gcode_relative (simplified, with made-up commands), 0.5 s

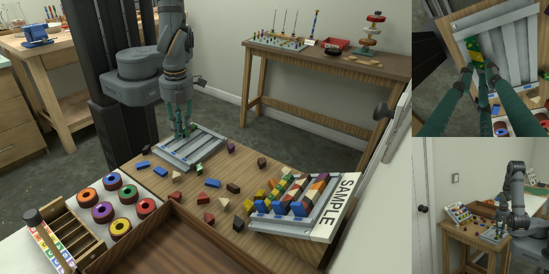R 312 -45 35, 2 0 -100, 91 42 2, 26. Base. Camera 829 -522 531, -52 61 -59, 76 64 -1

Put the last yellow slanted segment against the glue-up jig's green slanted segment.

G91 G1 X-0.1 Y0.2 Z2.0 A0.0 B0.0 C0.0 S41.3
